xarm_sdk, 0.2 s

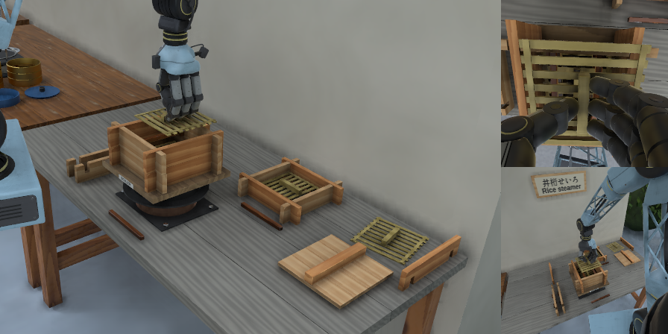R 552 188 280, 0 -1 -100, 26 -97 1, 9, tips 0 -19 175, 30 14 178, 0 14 178, -30 14 178. Base. Camera 79 -1117 847, 42 78 -46, 89 -44 6
arm.set_servo_cartesian([551.8, 187.6, 280.3, 179.3, -0.1, 15.1])
arm.set_gripper_position(52)
arm.move_thumb(0.0, -18.6, 175.1)
arm.move_index(30.3, 13.5, 178.0)
arm.move_middle(0.0, 13.9, 177.7)
arm.move_ring(-30.3, 14.2, 177.8)
base.move(0.0, 0.0, 0.0)

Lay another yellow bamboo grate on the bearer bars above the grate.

arm.set_servo_cartesian([550.5, 202.1, 270.1, 179.8, -0.3, 15.0])
arm.set_gripper_position(0)
arm.move_thumb(0.0, -7.1, 170.6)
arm.move_index(30.3, 6.6, 175.5)
arm.move_middle(0.0, 7.8, 175.3)
arm.move_ring(-30.3, 8.4, 175.3)
base.move(0.1, 0.0, 0.0)
